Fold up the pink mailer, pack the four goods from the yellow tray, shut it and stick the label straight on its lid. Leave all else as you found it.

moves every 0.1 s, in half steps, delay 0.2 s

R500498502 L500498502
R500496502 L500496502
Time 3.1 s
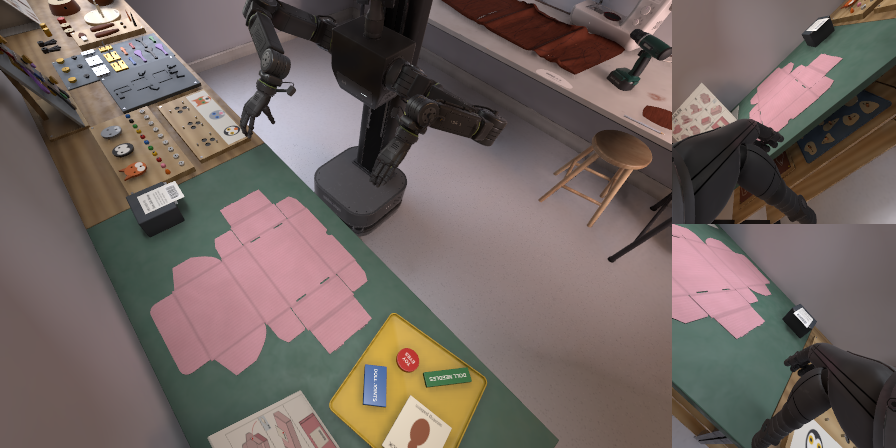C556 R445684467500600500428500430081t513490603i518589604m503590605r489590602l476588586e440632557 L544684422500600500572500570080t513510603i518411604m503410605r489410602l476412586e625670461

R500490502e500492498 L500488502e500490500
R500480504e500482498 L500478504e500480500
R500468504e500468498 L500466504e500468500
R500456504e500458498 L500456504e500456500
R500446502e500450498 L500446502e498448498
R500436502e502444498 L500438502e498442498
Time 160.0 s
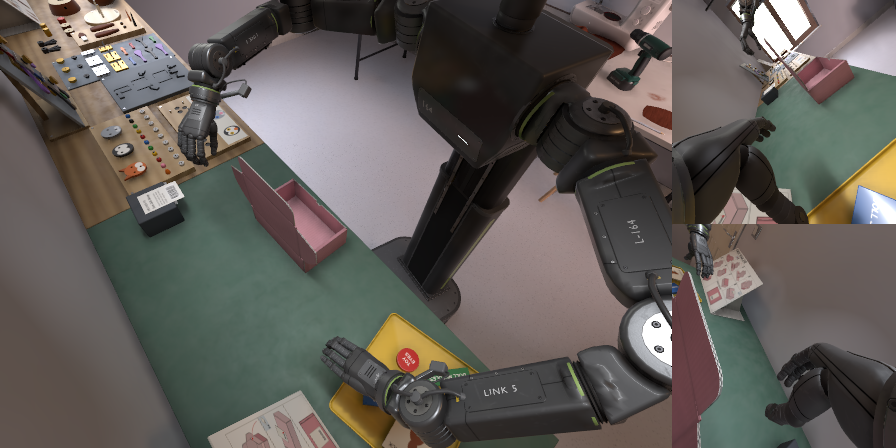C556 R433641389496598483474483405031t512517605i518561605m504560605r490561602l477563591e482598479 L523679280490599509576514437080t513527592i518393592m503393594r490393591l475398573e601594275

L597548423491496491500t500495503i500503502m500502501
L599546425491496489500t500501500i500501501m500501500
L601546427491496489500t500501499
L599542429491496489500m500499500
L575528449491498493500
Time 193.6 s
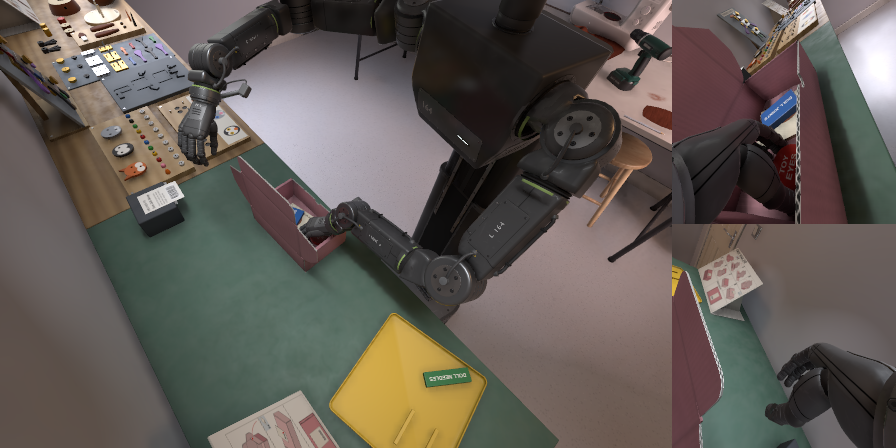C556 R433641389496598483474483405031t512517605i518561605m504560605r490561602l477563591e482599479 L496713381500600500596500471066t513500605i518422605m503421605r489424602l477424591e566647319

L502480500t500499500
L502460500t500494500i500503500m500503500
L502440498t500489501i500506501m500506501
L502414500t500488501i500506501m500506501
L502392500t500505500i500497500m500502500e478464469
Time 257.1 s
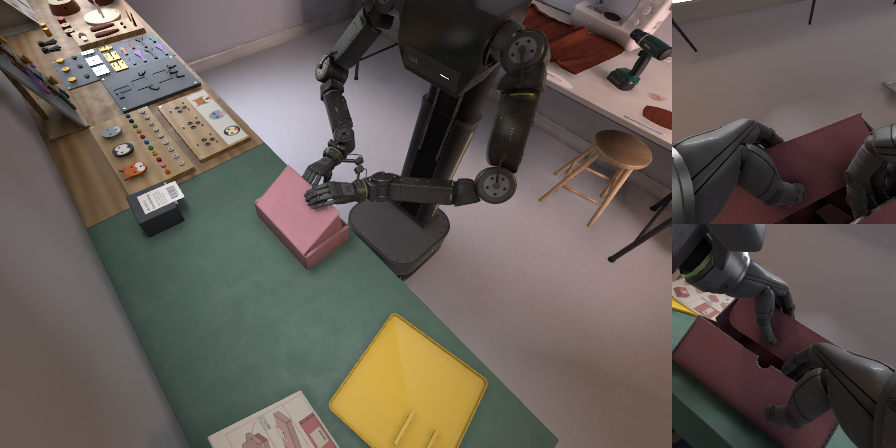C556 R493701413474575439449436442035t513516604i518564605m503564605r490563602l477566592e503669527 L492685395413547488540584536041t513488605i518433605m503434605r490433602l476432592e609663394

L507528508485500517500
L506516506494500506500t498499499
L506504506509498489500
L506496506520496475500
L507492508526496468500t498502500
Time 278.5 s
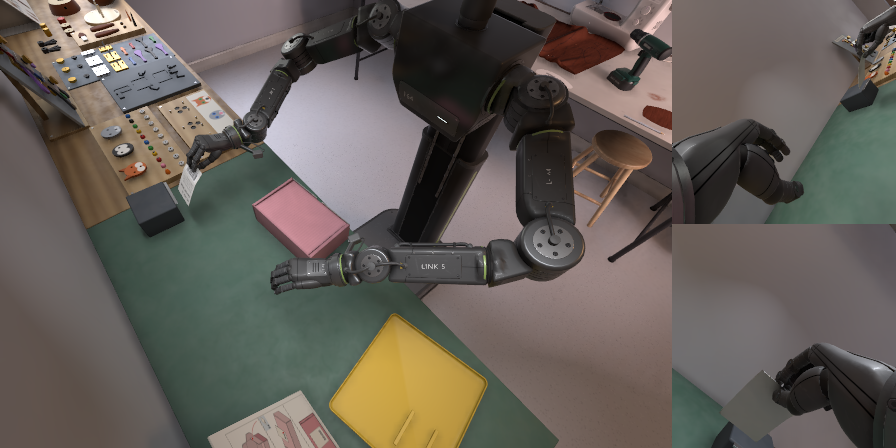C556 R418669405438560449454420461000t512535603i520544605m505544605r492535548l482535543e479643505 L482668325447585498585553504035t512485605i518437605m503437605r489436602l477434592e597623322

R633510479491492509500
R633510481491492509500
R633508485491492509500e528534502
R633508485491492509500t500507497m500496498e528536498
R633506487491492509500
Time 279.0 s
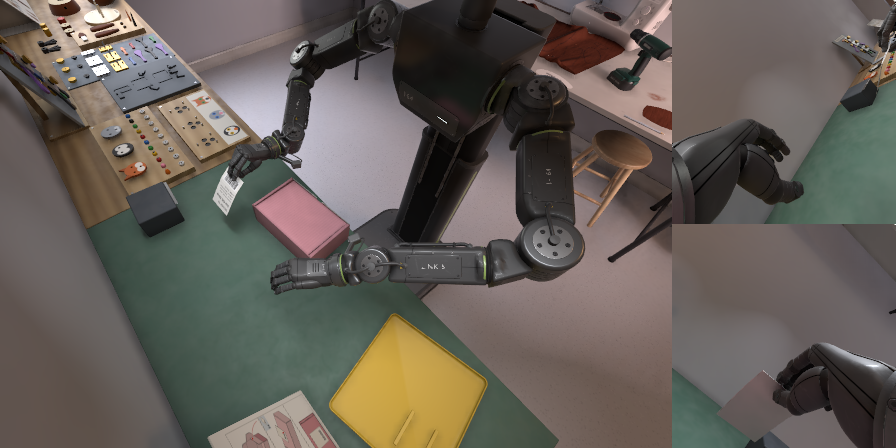C556 R445671400438553442461415464000t512535603i519544605m505544605r492536547l482535543e485650508 L482668325447585498585553504035t512485605i518437605m503437605r489436602l477434592e597623322

R634504489491492509500
R634504491490492507500
R630504493490492507500
R614508498492494505500
R592514502494494504500
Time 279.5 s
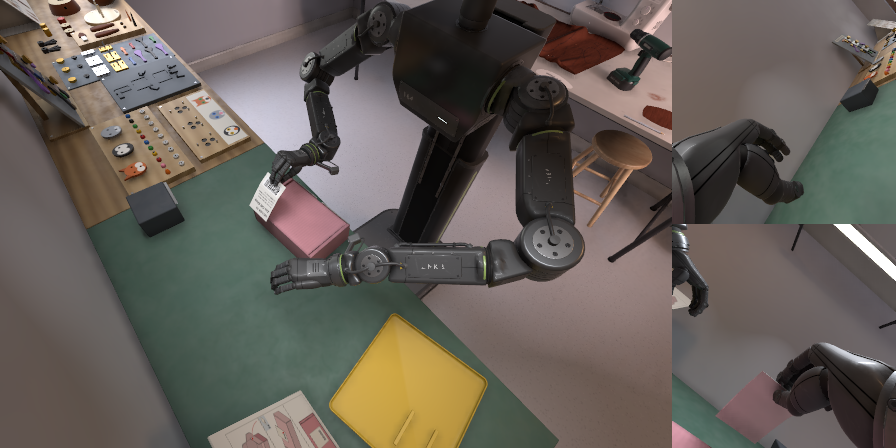C556 R470672398438546437467411467000t512535603i519544605m505544605r492536547l482535543e491657507 L482668325447585498585553504035t512485605i518437605m503437605r489436602l477434592e596623322

R560522504e522518495
R532532506e512510495
R517534507
R511532509498500500500
hold
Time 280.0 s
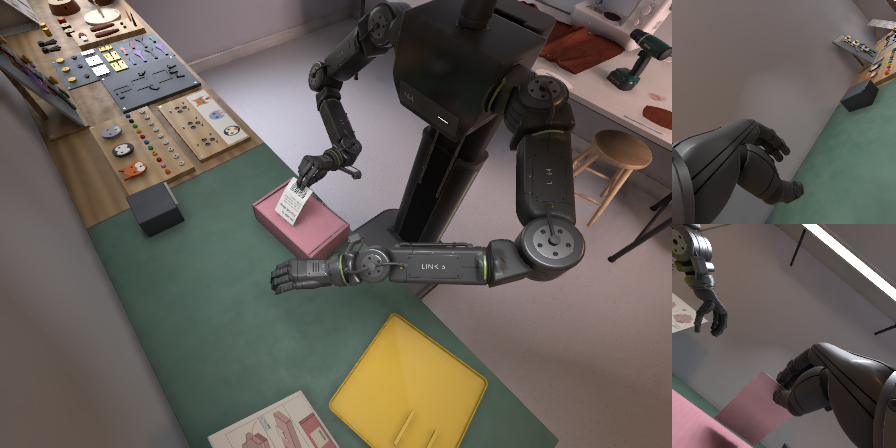C556 R485677398439543433470410469000t512535603i519544605m505544605r492536547l482535543e498663506 L482668325447585498585553504035t512485605i518437605m503437605r489436602l477434592e596623322

R504510506
hold
hold
hold
hold
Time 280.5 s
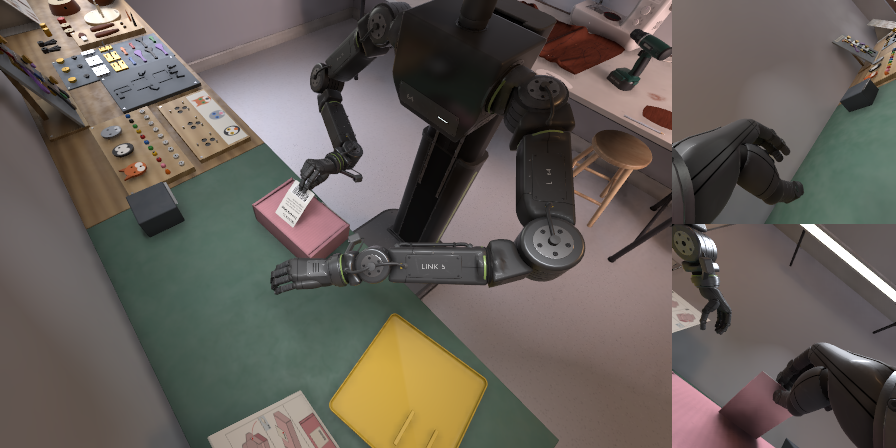C556 R486680399439542433470409470000t512535603i519544605m505544605r492536547l482535543e499664506 L482668325447585498585553504035t512485605i518437605m503437605r489436602l477434592e596623322

hold
R500500502
R498500502
hold
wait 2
R502500498498504498500 L489508545500502500500
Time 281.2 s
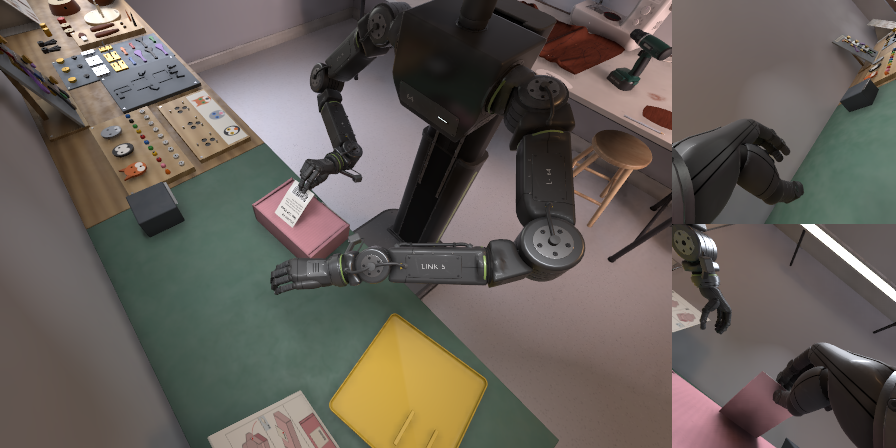C556 R485680399439542433470409470000t512535603i519544605m505544605r492536547l482535543e499664506 L482668325447585498585553504035t512485605i518437605m503437605r489436602l477434592e596623322

R502502496496508494500 L476518588500506498500
R504508498 L466526621500506498500
R504516502 L463528631500506498500
R504520504 L465528635500506500500
R504522504 L469526634500506500500e449558540
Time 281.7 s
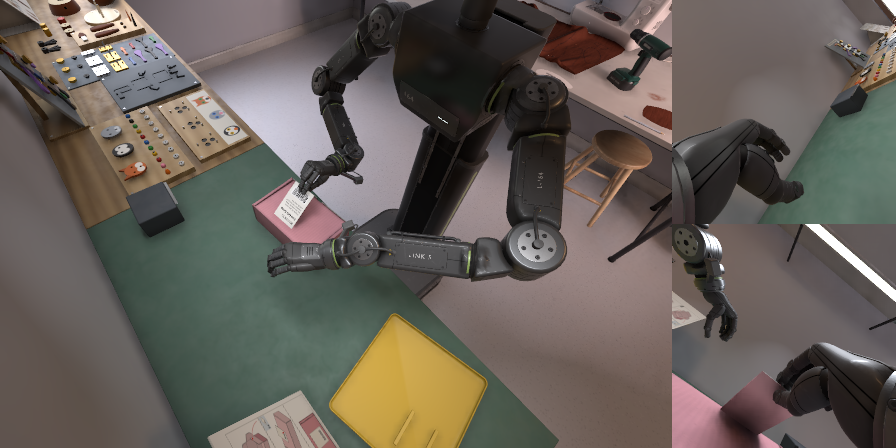C556 R486681399438543435467410473000t512535603i519544605m505544605r492536547l482535543e501666505 L477672342448586500586552501035t512485605i518437605m503437605r489436602l477434592e591631326

R504522504 L473526636e447558546
R504524506 L475526636500504502500e447558552
R506526506 L477524638e448560560
R506526506 L479524632e450558564
R506524506 L485524609500502502500e462550557
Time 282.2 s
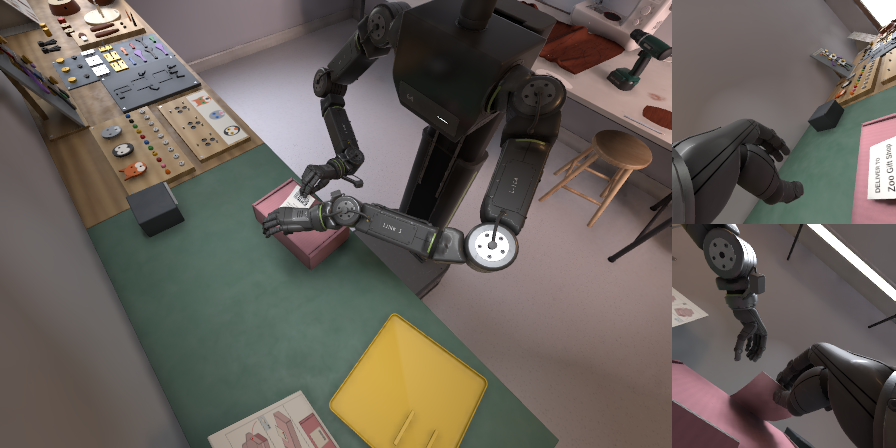C556 R486687400437543435467410473000t512535603i519544605m505544605r492536547l482535543e502667504 L470678370448585501585552498035t512485605i518437605m503437605r489436602l477434592e580644336

R504522506 L493526581e477542546
R506520504 L499528546e490530531
R506518504 L501530520e497522520
R504512502 L502532504e503518514
L500532500e503516512
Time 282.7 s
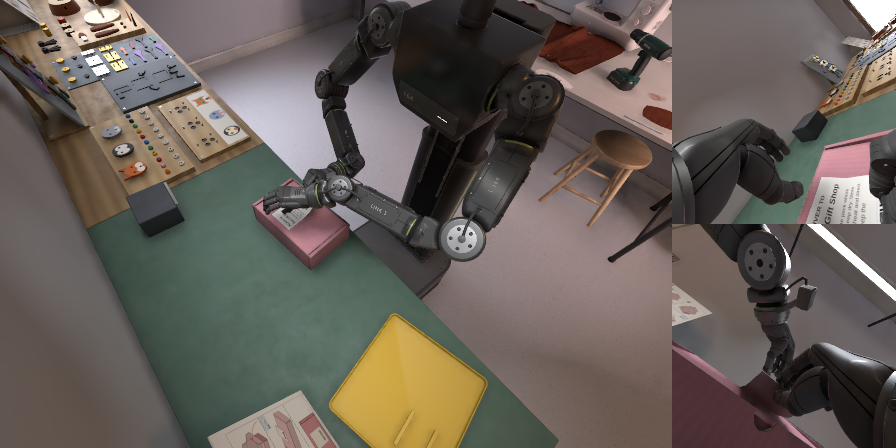C556 R487691401437543435467410473000t512535603i519544605m505544605r492536547l482535543e503668504 L468684386447585502585553498035t512485605i518437605m503437605r489436602l477434592e575652345

L502530500500500502500e503514512
L502526500e503514512
L502524500
L502522500
hold
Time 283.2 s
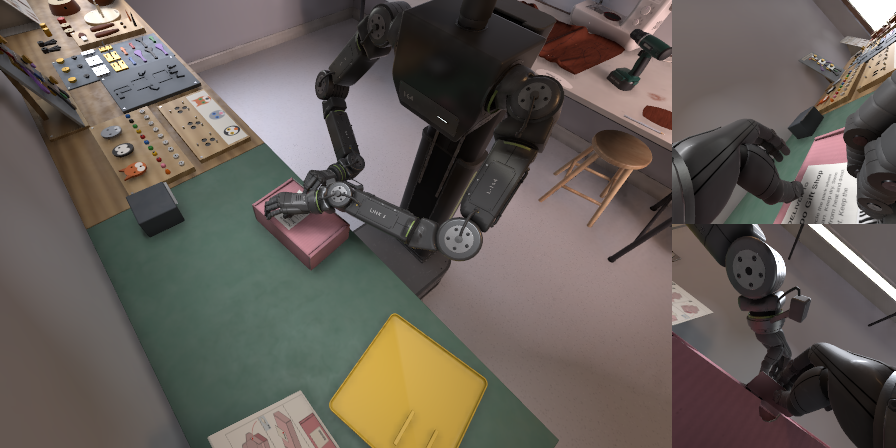C556 R487692401438543435467410473000t512535603i519544605m505544605r492536547l482535543e504668504 L468690386447585502585553498035t512485605i518437605m503437605r489436602l477434592e576655347

hold
Lt501504500
Lt501506501
Lt501507501
Lt501508501
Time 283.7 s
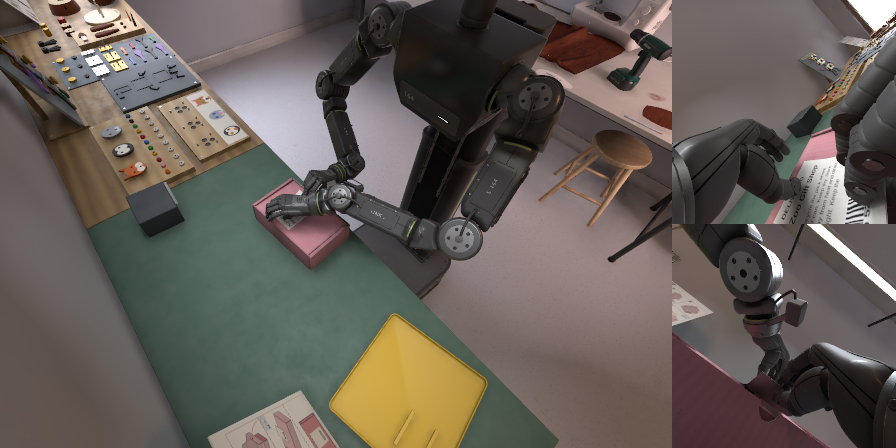C556 R487692401438543435467410473000t512535603i519544605m505544605r492536547l482535543e503668504 L468691386447585502585553498030t512480604i518437605m503437605r489436602l477434592e576656348

Rt500504499i500498499m500498499 Lt501509501
Rt500501500i500499500m500499500 Lt501510501
Rt500499500i500501500m500501500 Lt501511501
Rt500498500i500502500m500502500 Lt501511501
Rt500498500i500503500m500503500 Lt501512501
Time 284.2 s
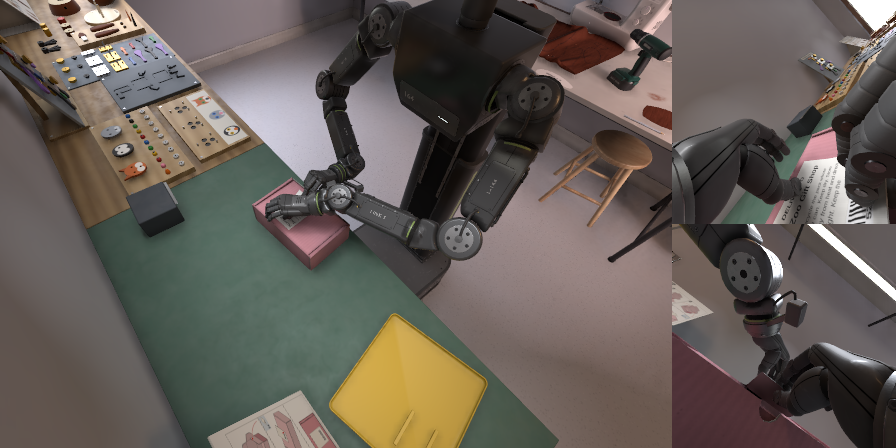C556 R487692401438543435467410473000t511534603i519544605m505544606r492536547l482535543e504668504 L468691386447585502585553497031t512481604i518437605m503437605r489436602l477434592e576656348

Rt500497500i500503500m500503500 Lt501513501
Rt501489501i500509501m500511500r500500502l500500502
Rt501484501i501511501m500512500r500499503l500499503 Lt501514501
Rt502483500i501510500r500499506l500498505
Rt502486500r500499505l500499503 Lt502515501
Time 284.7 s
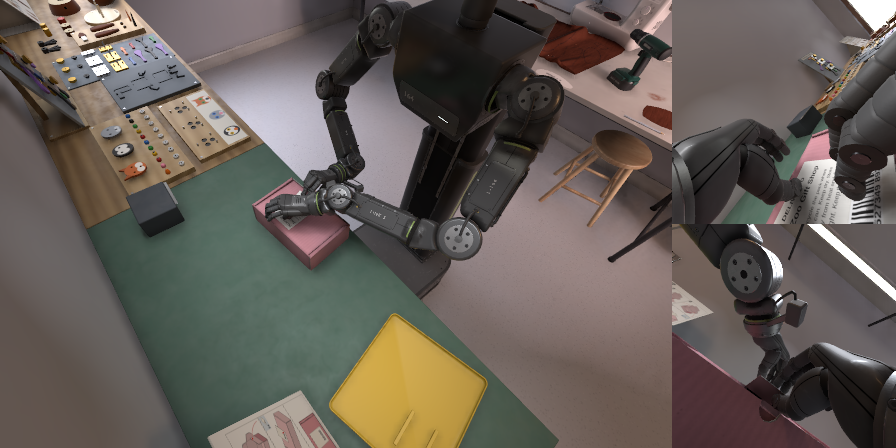C556 R487692401437542435467410473016t512525604i519553605m505555605r492535549l482534544e504668504 L468691386447585502585553497032t512481604i518437605m503437605r489436602l477434592e576656348

Rt502486500l500500503 L502508500t502515501
Rt502486500l500500502 Lt502516501
R508504505502500498500r500499502l501500502 Lt501517501
R515504513508500493500t502486501
R525500520509500489500t502485501 Lt501518501
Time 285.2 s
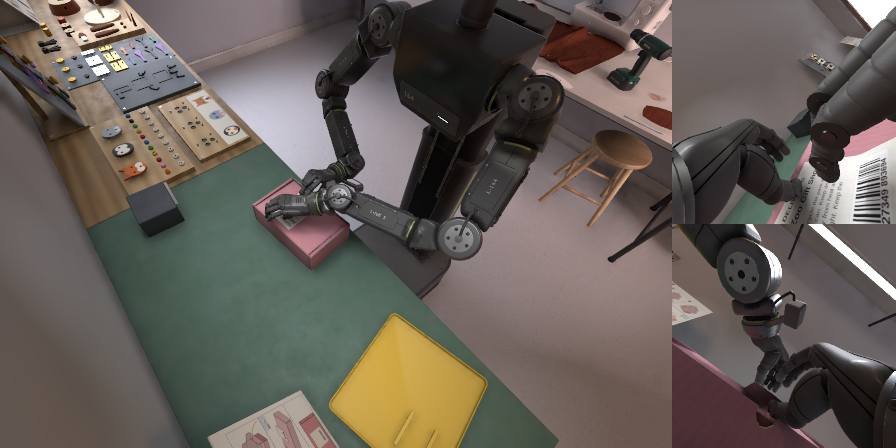C556 R487691400438543435466410473025t512521603i520558605m505559605r492534554l482533549e503668504 L468691386447585502585553497032t513482604i518437605m503437605r489436602l477434592e576656348

R532498528511500489500l500500501 Lt501518501
R530492532511498489500t501485501
R521484537513496489500 Lt496516500
R493478541517490487500t499487500 Lt495516500
R457468547521484481500
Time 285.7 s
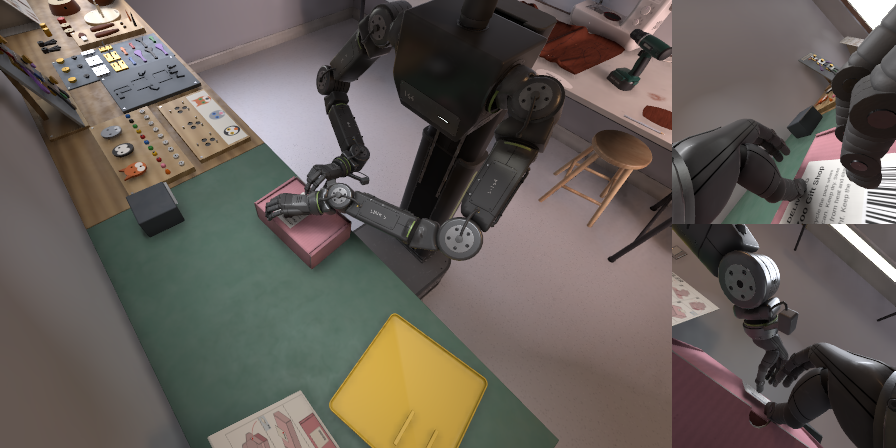C556 R492690406442553438460415465031t515515605i520558605m505559605r492533555l482533550e504665510 L468691386447585502585553498034t516484605i518437605m503437605r489436602l477434592e576656347

R435466544526478476500t497494500 Lt494517500
R426472533528478472500t498505501 Lt494517499
R423484511528478468500t499512500 Lt493517499
R415494486526482466500t500512500e440426500
R418504469524486468500e449450481 Lt493516499
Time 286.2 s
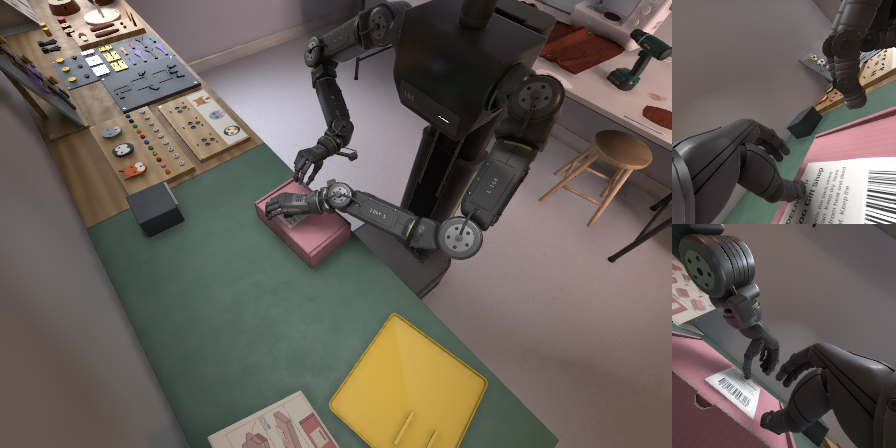C556 R480686413461572443453431445034t513512605i520558605m505559605r492533555l482533550e492647521 L468691386447585502585553498035t515485605i518437605m503437605r489436602l477434592e576656347

R430516467518490475500e462474472
R452524473511494483500e478494475
R475530486 Lt492515499
R491530493
R500528498 Lt491515499
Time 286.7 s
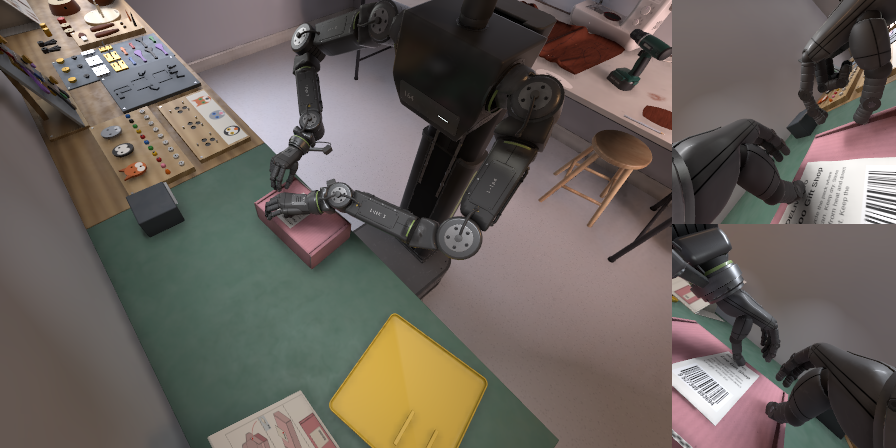C556 R468689408478583450447446434027t513519605i520558605m505559605r492533555l482533550e484641516 L468691386447585502585553498035t515485604i518437605m503437605r489436602l477434592e576656348

R502522498502500500500 L508512499498496500500
L519512511498490500500t491514500
L532510522498484500500
Rt499495501 L540510529500480500500t495515500
Rt498493501 L542510535500480500500t499517500
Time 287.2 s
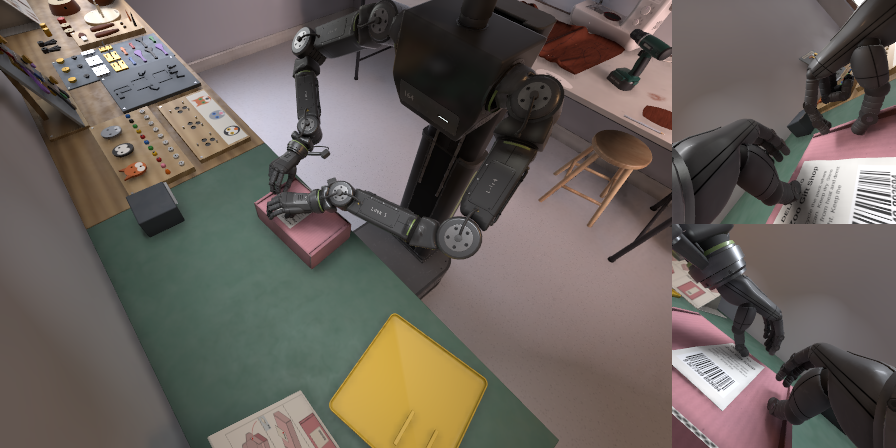C556 R467693408478584450447447434022t514524604i520558605m505559605r492533555l482533550e485643516 L470691388447585499585553501032t507481603i518437605m503437605r489436602l477434592e577658349

L543510537500478500500t503518501
Rt498491502 L543508539500478500500t505518501e519536539
Rt498490502 L543508539500476500500t507519501e517534541
Rt498489502 L543510539500476500500t509519501
Rt498488502 L541508539502476500500t510518501
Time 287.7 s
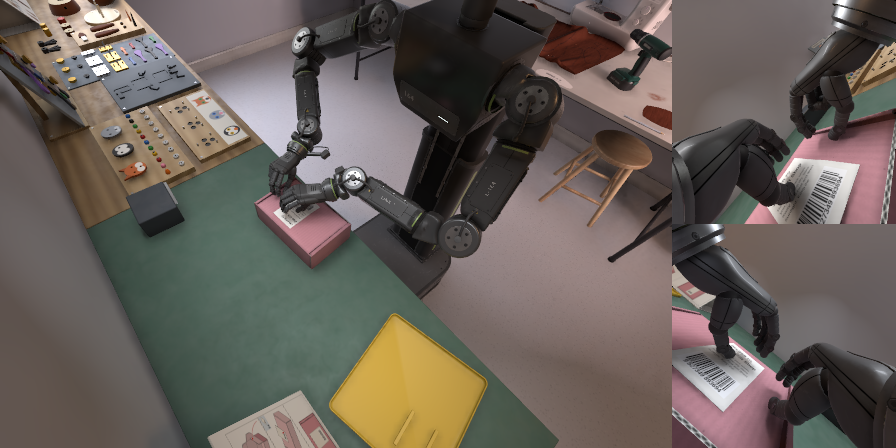C556 R467693408478584451447447434022t513525603i520558605m505559605r492533555l482533550e485643516 L478692395448585491584553514033t506483603i518437605m503437605r489436602l477434592e582666356

Rt498488502 L534508532502482500500t509517501
Rt498487502 L521508521502488500500t508516501
R500494500t498486502 L513498511500494500500t507515500
R500472500t498485502 L506478506
R495444510 L511458491t505513500
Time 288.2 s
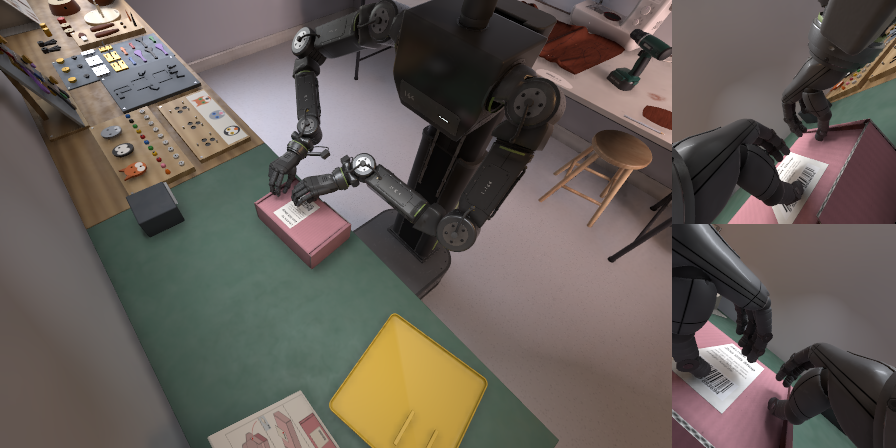C556 R467693408478584451447447434023t513523604i520558605m505559605r492533555l482533550e485643516 L484691401449585486581553524036t514486604i518437605m503437605r489436602l477434592e584671363

R484420531500500500500t498490500 L524440470t501507500e510484463
R472412556t501504499 L540438443500498500500t496493501e528476442
R457418577502500500500t501509499 L553448420t495488501e547470429
R446428592504500498500t501509499 L560462406500498498500t496489500e565466423
R441436600 L563472398500498498500e575460423
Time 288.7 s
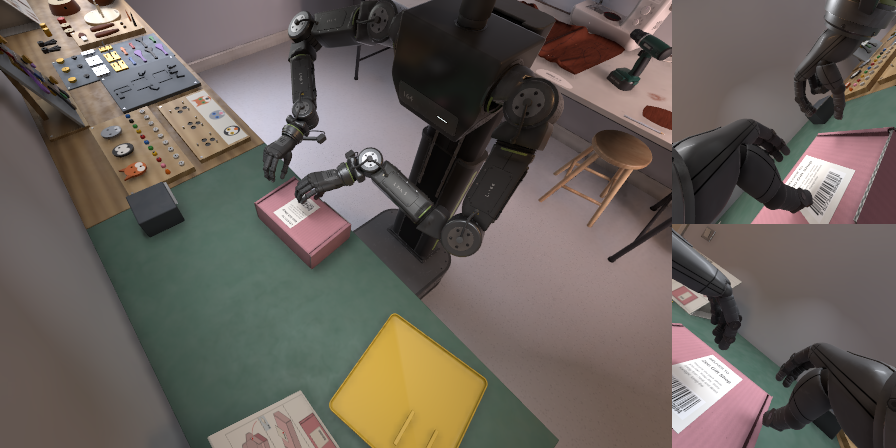C556 R463679416479584451447448433032t512514605i520558605m505559605r492533555l482533550e483629524 L489682393449585485581553524042t515492605i518437605m503437605r489436602l477434592e588668356

R450450588504500498500 L563478396500498498500e583454426
R470470556 L565480395500498498500e588448432
Rt500501500 L565482393500498498500t499499500e590442438
R498496506 L565486393500498498500e592436444
L563488394500496498500e593432450
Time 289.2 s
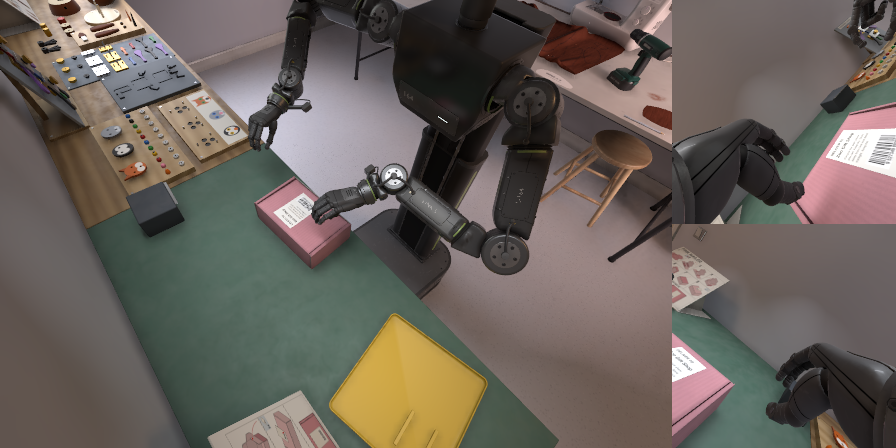C556 R453669430480586453446450432027t512519604i520558605m505559605r492533555l482533550e487611533 L501677374451586485582552525036t513485604i518437605m503437605r489436602l477434592e601660343

L563488394e593426458
L554490414502498498500
L534492446
hold
hold
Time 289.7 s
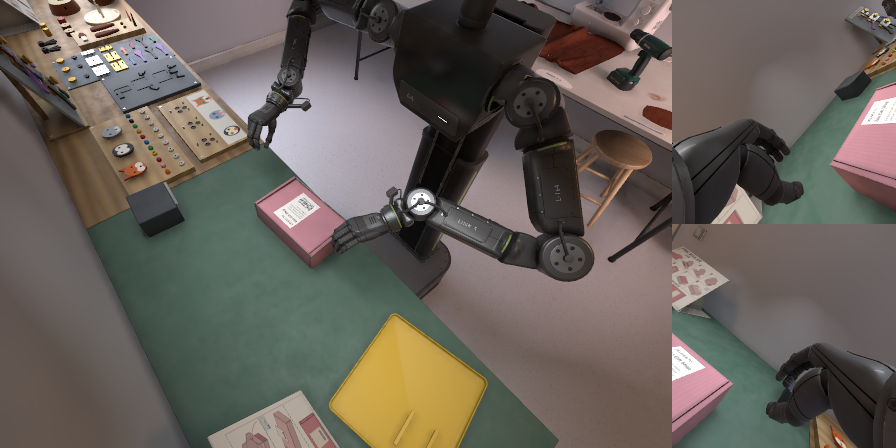C556 R453669431480586453446450432027t512520605i520558605m505559605r492533555l482533550e487610533 L513675353452586484582550527035t512485605i518437605m503437605r489436602l477434592e621646333

hold
L502500500
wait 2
L504500500
R504500500 L504502500
hold
